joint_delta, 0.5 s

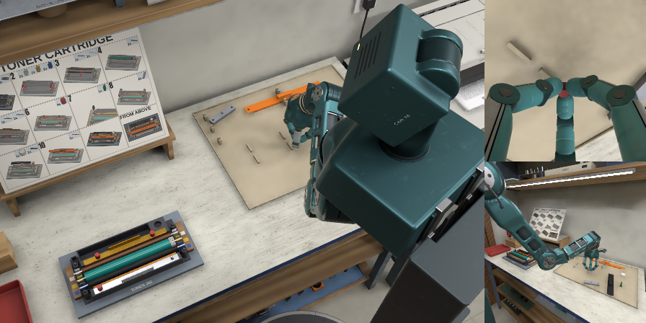R joints 48 25 86 29 -83 135, 438 -324 49, 0 -1 -100, -100 0 0, 6, tips 0 -12 151, 9 5 151, -10 6 151. Torso joints 660. Base. Camera -147 478 1252, 42 -42 -80, -68 -73 3

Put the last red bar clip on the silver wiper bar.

R408414739525345540494t500513493i484491489m517490489 B500500500
